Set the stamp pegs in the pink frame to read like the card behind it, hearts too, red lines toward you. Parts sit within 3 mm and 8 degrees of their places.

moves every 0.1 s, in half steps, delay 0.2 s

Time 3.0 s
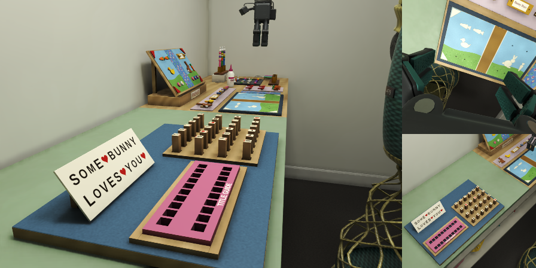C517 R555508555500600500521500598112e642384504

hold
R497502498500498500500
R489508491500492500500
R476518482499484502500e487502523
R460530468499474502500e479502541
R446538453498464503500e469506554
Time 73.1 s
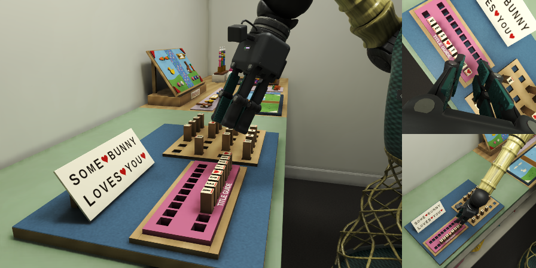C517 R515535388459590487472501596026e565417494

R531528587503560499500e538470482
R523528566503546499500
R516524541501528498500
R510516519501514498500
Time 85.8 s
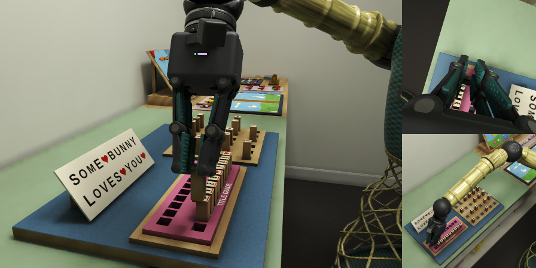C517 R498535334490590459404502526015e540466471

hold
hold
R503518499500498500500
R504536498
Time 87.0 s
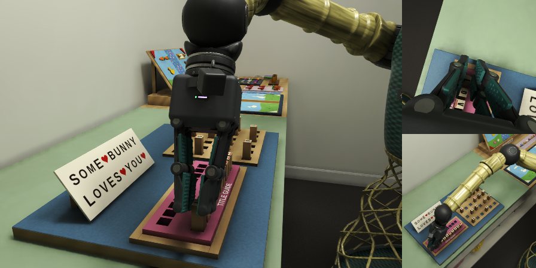C517 R498549334490590458404502527015e538473471

R501514498
R501506498
R501504498
hold
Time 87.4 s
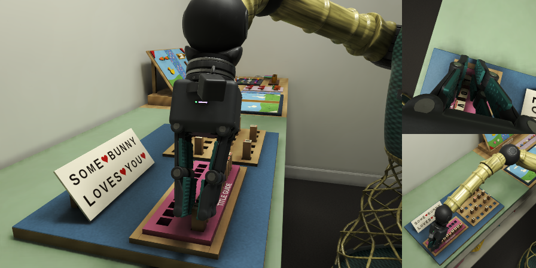C517 R498549334490590458404502527015e539472471

hold
R500500500
hold
hold
hold
R500500500500500500511
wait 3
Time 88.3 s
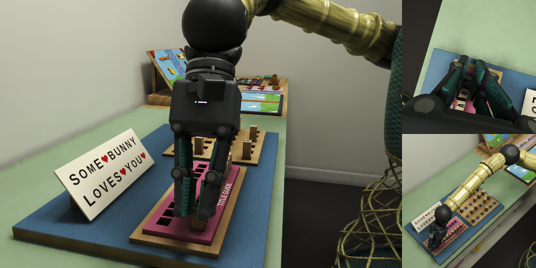C517 R498549334490590458404502527024e539472471

R502490501
R502470504500504500500
R502450517500514500500
R508440543500536500500e518420533
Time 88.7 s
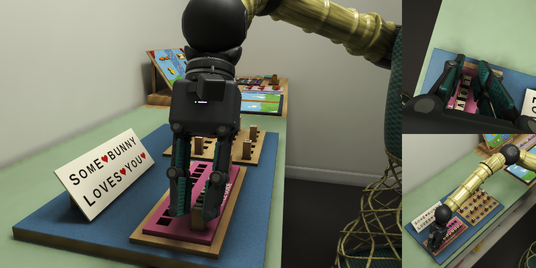C517 R498547334490590458404502527026e539470471

R509440569500556500500e531390543
R512452585501568498500e547378538
R513468590501572498500e559380526
R515482596501576498500e566388514
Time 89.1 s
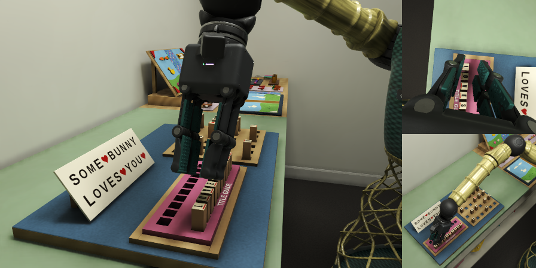C517 R499535345478590463417502555026e546448479

R514486597501578498500e570398503
R515492598501578498500e571412492
R516498597501578498500e570426487
R518500598504576498500e563438483
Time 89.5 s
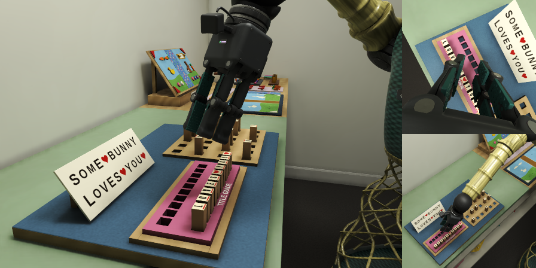C517 R503531368461590482466504594026e561426481

R520502599504578498500e556450481
R520506599504578498500e549460482
R521508597502578497500e541468484
R522510595501578498500e535474487
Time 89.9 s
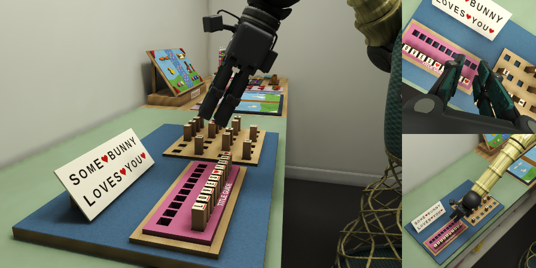C517 R507532387458591504516504599026e573414478

R524512596504578498500e527482490
R524514596504576498500e520488493
R525516594502576497500e514490499
R526516593502578497500e508492502
